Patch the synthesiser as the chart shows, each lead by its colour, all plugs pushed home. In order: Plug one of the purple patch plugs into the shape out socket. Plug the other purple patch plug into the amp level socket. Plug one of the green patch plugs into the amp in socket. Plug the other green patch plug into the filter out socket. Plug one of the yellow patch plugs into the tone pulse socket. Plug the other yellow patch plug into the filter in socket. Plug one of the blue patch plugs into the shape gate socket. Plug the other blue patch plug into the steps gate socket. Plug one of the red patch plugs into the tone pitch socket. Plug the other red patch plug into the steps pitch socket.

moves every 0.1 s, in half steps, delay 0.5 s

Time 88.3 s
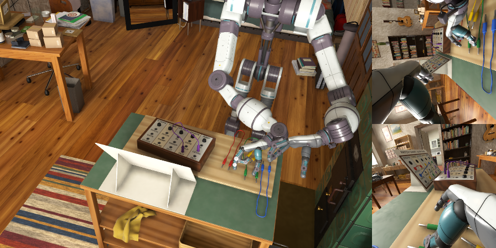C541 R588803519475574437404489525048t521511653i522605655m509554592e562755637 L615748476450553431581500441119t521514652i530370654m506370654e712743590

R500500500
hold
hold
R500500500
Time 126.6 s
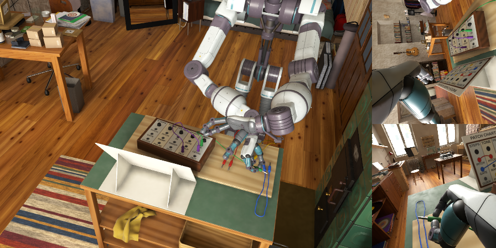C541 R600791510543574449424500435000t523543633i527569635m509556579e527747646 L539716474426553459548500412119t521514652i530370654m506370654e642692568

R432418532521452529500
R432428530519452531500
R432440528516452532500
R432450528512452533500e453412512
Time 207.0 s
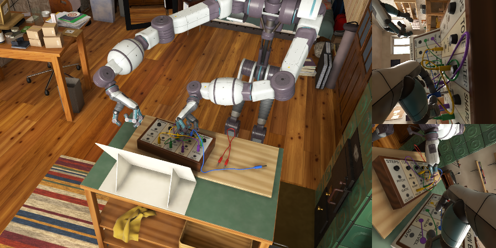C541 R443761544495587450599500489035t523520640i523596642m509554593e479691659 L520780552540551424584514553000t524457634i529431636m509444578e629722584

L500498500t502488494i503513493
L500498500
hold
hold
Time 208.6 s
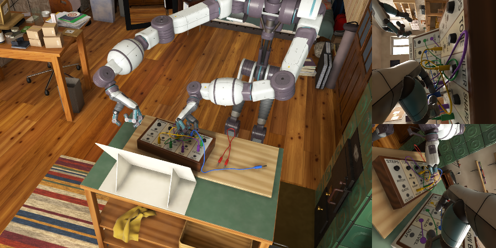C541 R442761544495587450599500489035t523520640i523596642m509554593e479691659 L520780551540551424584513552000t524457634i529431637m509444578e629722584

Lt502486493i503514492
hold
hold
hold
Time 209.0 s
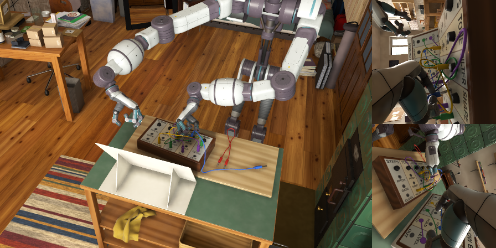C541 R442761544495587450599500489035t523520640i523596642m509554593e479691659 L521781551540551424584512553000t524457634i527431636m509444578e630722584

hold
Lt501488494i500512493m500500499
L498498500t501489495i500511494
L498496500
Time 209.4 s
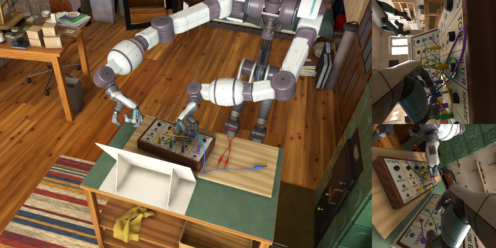C541 R442761544495587450599500489035t523520640i523596642m509554593e479691659 L521781551540551424584512553000t524457634i529431637m509444579e630722584

L498496502500500498500t502489495
L501498504502500498500
L501502504
L500504502
L500506500
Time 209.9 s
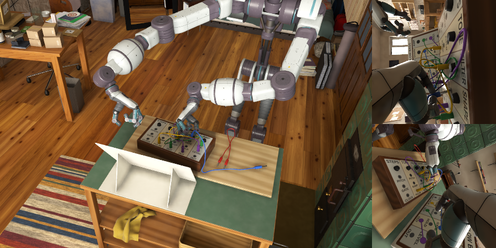C541 R442761544495587450599500489035t523520640i523596642m509554593e479691659 L521781551540551424584512553000t523457634i527431637m509444578e630722584

L500504500
L500504500
L500504500
L500506500
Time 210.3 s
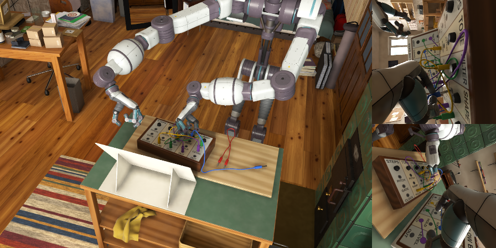C541 R442761544495587450599500489035t523520640i523596642m509554593e479691659 L521780551541551424584511553000t523457634i527431637m509444578e629722584

L500500500t502488494i502512493m500500501
Lt502489495i502511494
hold
hold
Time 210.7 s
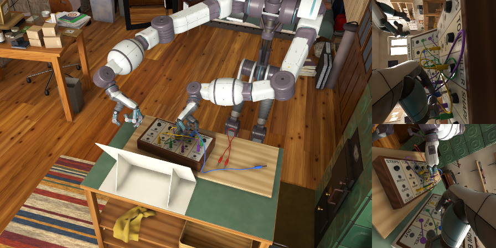C541 R442761544495587450599500489035t523520640i523596642m509554593e479691659 L521781551541552425584511553000t523457634i527431637m509444578e629722584

hold
hold
hold
L498498500
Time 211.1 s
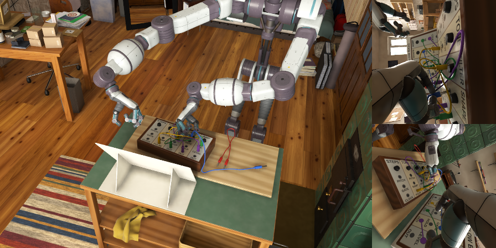C541 R443761544495587450599500489035t523520640i523596642m509554593e479691659 L521781551541552425584511553000t523457634i527431637m509444578e629722584

L498496500
L499496496501500496500
L499498492505502491500
L497500494505502491500
L500502498
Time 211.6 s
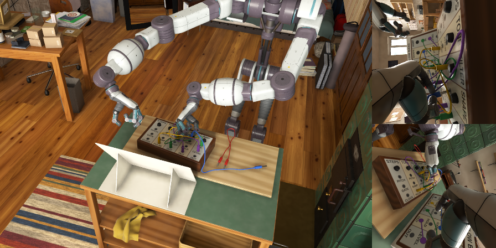C541 R442761544495587450599500489035t523520640i523596642m509554593e479691659 L521781551541552425584511553000t523457634i527431637m509444579e629722584

L500506500
hold
L500500500t502488494i502512493
Lt503486493i503514492
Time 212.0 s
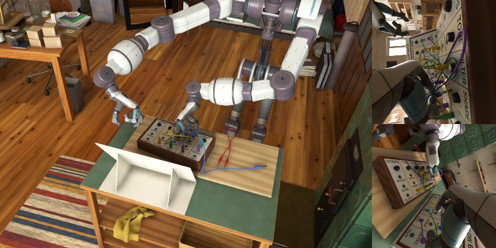C541 R442761544495587450599500489035t523520640i523596642m509554593e479691659 L520781551542551425585508552000t523457634i527431637m509444579e629721584

hold
hold
Lt502486493
hold
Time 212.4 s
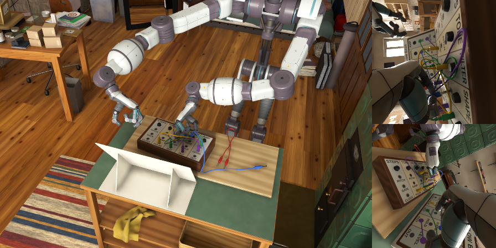C541 R442761545495587450599500489035t523520640i523596642m509554593e479691659 L520781550542551425585506552000t523457634i527431637m509444579e628721584

Lt502484492i502515490
L502500502498500502500t502482491i502518489
L505500503
L504502501498500502500t502486493i503514492m500499499
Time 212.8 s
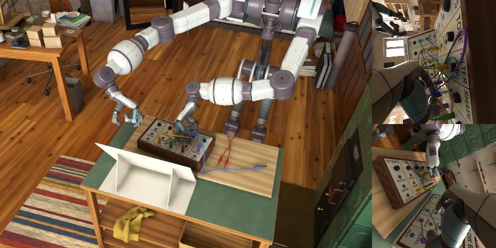C541 R442761544495587450599500489035t523520640i523596642m509554593e479691659 L520781550542551425585506552000t524457634i529431637m509444579e628721584

L502504500t502489495i502511494
L500506500
L500506500t502488494i501512493
L500508500t502486493i502514491m500501501
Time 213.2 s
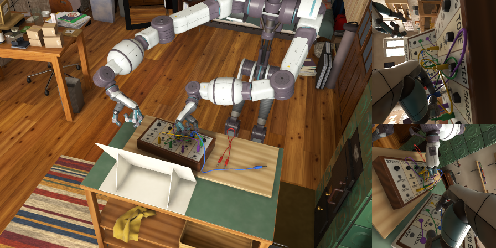C541 R442761545495587450599500489035t523520640i523596642m509554593e479691659 L520781551542552425585507552000t524457634i527431637m509444579e629721584

L500508500t502484492i502516490
Lt502482491i502518489
L502500502t502480489i500520487
L502500502t503480489
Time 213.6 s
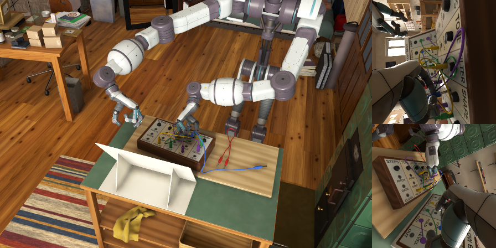C541 R443761544495587450599500489035t523520640i523596642m509554593e479691659 L521781551541552425585508552000t524457634i528431637m509443578e629722584

hold
L500500498
hold
hold
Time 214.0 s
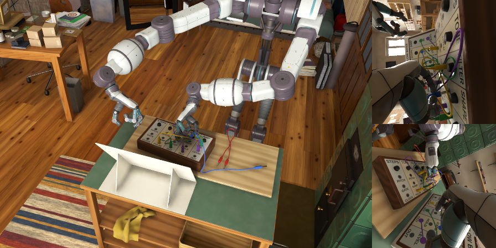C541 R442761545495587450599500489035t523520640i523596642m509554593e480691659 L521782551541552425585508553000t524456634i531431637m509444579e629723584

Lt504478488i503521486
hold
Lt504479489i503520487
Lt503483491i502517489m500499499
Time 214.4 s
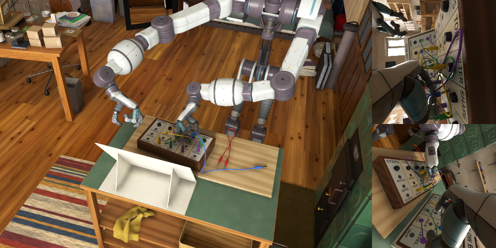C541 R442761544495587450599500489035t523520640i523596642m509554593e479691659 L521782551541552425585508552000t523456634i528431637m509444579e629723584

Lt503487494i502513493m500499498
Lt502488494i501512493
Lt502486493i500514492m500501500
Lt503483491i502516490
Lt503487493i503513492m500500501
Lt502488494i502512493
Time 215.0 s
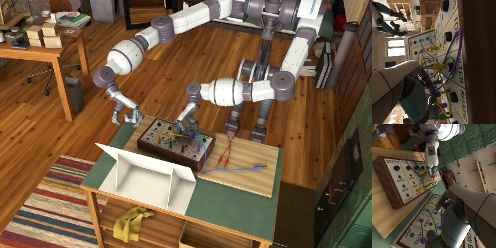C541 R442761545495587450599500489035t523520640i523596642m509554593e479691659 L521782551541552425585508552000t523456634i529431637m509444578e629723584

L498502500t502488495
L497504505
L497504507
L497502507
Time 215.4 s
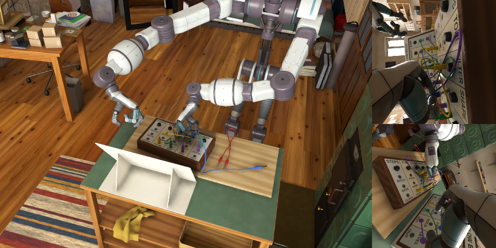C541 R443761545495587450599500489035t523520640i523596642m509554593e479691659 L521782551541552425585508552000t523457634i527431637m509444577e629723584

L495504507t503486493i503513492
L495504509t503484492i503515491
L495504509t504482491i504517489
L495506509t504481490i502519488
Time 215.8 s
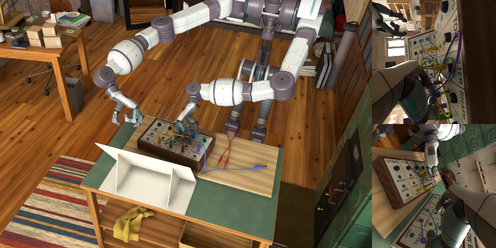C541 R443761544495587450599500489035t523520640i523596642m509554593e479691659 L520782551541552425585508552000t523457634i527431637m509444578e629723584

L497508507t504479488i502521486
L499508504t505478488i505522485
L498510502
L498514502
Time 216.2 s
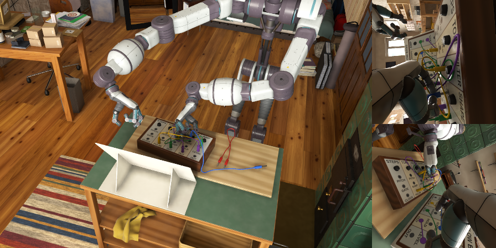C541 R443761544495587450599500489035t523520640i523596642m509554593e479691659 L520782553541552425585508552000t523456634i530431637m509444578e628723585

hold
L500510500
hold
hold
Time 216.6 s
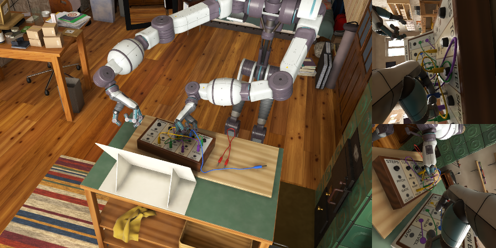C541 R443761545495587450599500489035t523520640i523596642m509554593e479691659 L519783554542551425585508553000t522456634i527430637m509444578e627724586

hold
L500502500t505482490i504517488m500501503
Lt503494496i501505494m500501507
L500500498t503504499i500493497m500501512
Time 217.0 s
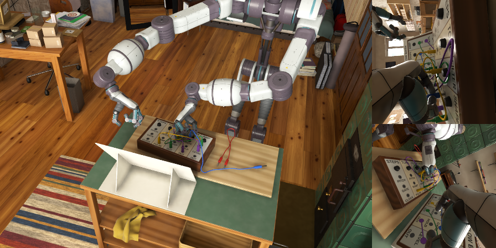C541 R443762545495587450599500489035t523520640i523596642m509554593e480691659 L519785554541552425585508552000t521456634i527430638m509444578e627725586

L501498496t502507500i499491498m500499509
L503496493t502507500i499491499m500500507
L505496493i499493500
L507494491t500501500
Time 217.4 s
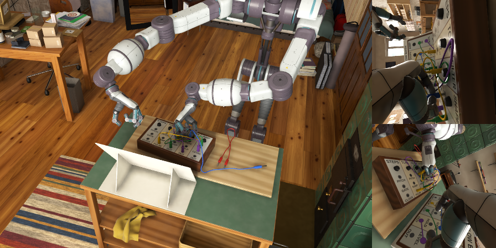C541 R443761545495587450599500489035t523520640i523596642m509554593e479691659 L519785554541552425585508552000t522456634i527430638m509444580e627725586

hold
hold
Li500502500m499500501
Li500503500
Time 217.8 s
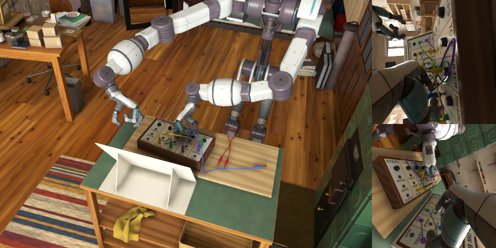C541 R442761545495587450599500489035t523520640i523596642m509554593e479691659 L519784553541552425585508552009t524462633i526421635m509445591e628724586

L500500500t500498500i500501500
Lt500496500i500503500
Li501504500
hold
Lt500498500i501504500
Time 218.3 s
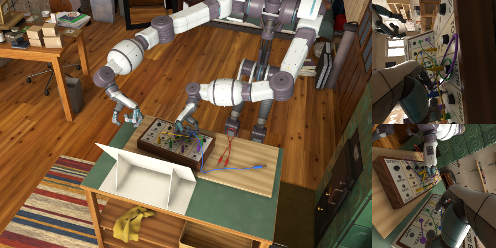C541 R442761544495587450599500489035t523520640i523596642m509554593e479691659 L520783552541551425585508552010t524463633i526419635m508445592e629724585

Lt500498500i500504501
Lt500502500i500504501
Lt500503500i500505500
Li501506500
Lt501495498i501504497m500500499
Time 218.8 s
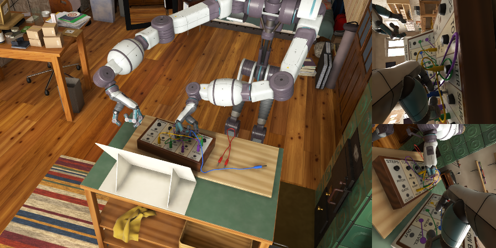C541 R442761544495587450599500489035t523520640i523596642m509554593e479691659 L520783552541551425585508552005t524459633i527424635m508445593e629724585

Lt501485494i502511493m501500497
Lt502478490i503517489m501500496
Lt503478490i504518489m500500496
Lt503480490m500500496
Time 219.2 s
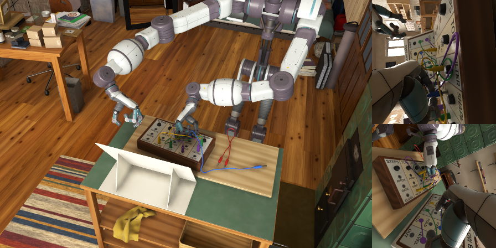C541 R442761544495587450599500489035t523520640i523596642m509554593e479691659 L520783552541551425585508552004t524461633i527428636m508445593e629724585

Lm500500496
Li504519489m500500496
Lm500500496
hold
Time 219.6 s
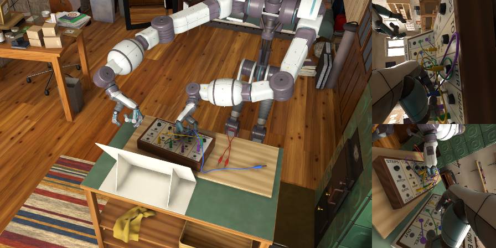C541 R443761544495587450599500489035t523520640i523596642m509554593e479691659 L520783552541551425585508552000t524457632i528429635m509445590e629724585

Lm500500496
hold
hold
Lm500499498
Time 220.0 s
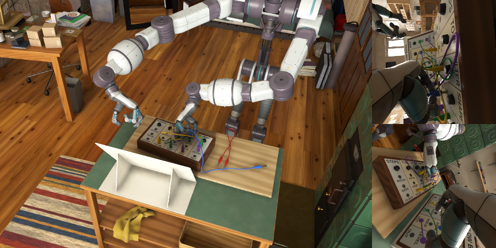C541 R442761544495587450599500489035t523520640i523596642m509554593e479691659 L520783552541551425585508552000t524456632i527429635m509445584e629724585

hold
hold
hold
L500506500
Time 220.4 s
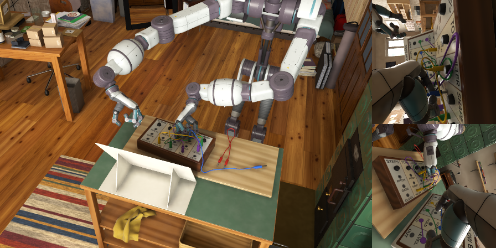C541 R442761544495587450599500489035t523520640i523596642m509554593e479691659 L520783552541551425585508552000t524456632i527429635m509445580e629724585

L500512500
L500516502
L502520500
L502522500
L502528500502500498500
L502532498
L502532498502500498500
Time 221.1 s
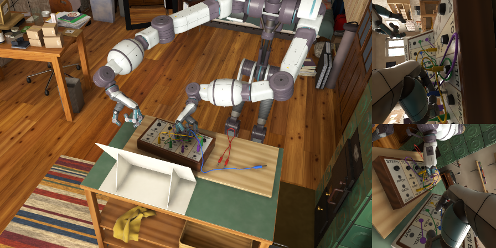C541 R443761545495587450599500489035t523520640i523596642m509554593e480691659 L520784552541551425585508552000t523456632i527429635m509444579e628724586

hold
L501524496
hold
hold
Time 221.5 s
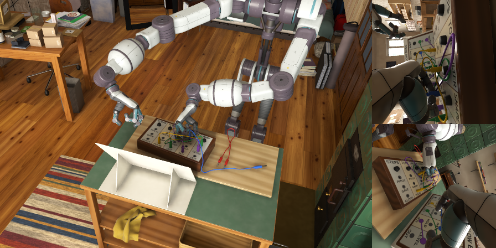C541 R443761545495587450599500489035t523520640i523596642m509554593e480691659 L520785552541552425585509552000t521455631i527429636m509444579e629725586

L502514498
L504504497499500496500
L504498497
L502498498499498496500
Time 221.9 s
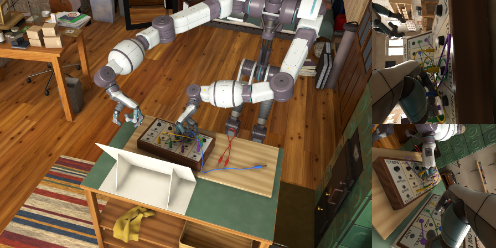C541 R443762545495587450599500489035t523520640i523596642m509554593e480691659 L520787552540554426585510552000t520455631i527429636m509444579e629726586

L502500498
hold
hold
hold
Lt505484493i504518489m500501501
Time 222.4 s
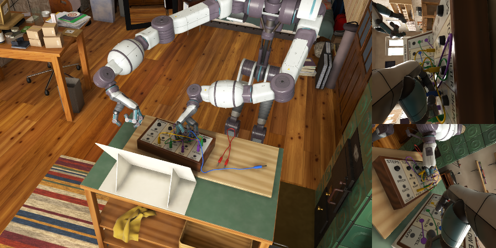C541 R442762545495587451599500489035t523520640i523596642m509554593e479691659 L520786552539554426585510552000t521455631i527429636m509444579e630726586

Lt503493497i502508494m500501506
Lt502503501i500497498m500500507
Lt502506502i499493499m500502510
Lt502507502i499493500m500501509
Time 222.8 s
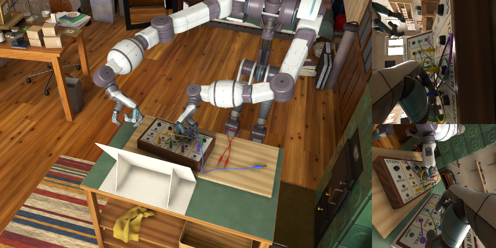C541 R442761545495587450599500489035t523520640i523596642m509554593e479691660 L520786552540554426585509553000t522455631i527429636m509444579e630726586

Li499494501m500500507
Lt500502500m500499505
Li500498500m500499504
Lt500499500
Lt500499500m499499503
